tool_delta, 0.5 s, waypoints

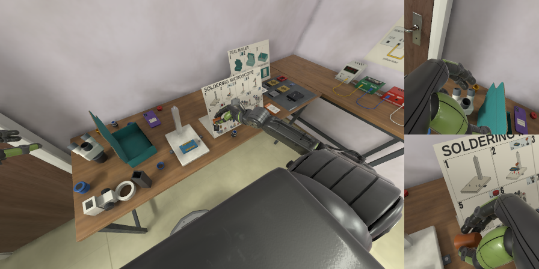R 79 494 472, -67 74 8, 12 0 99, 18, tips 15 27 124, 25 59 126, 6 61 125, -10 42 57, -22 42 51. L -448 278 188, 30 57 76, 93 0 -37, 68, tips 15 -5 125, 24 -88 126, 6 -88 125, -10 -40 65, -21 -39 59. Base. Head -29 53. Camera 665, 0 80 60, 100 0 0

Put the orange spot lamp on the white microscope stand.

R554464537540500456485t503510498i498493498m500496498r500501499l501500501 L500500500t500500500i500499500m500499500r500500500l501500499 B500500500
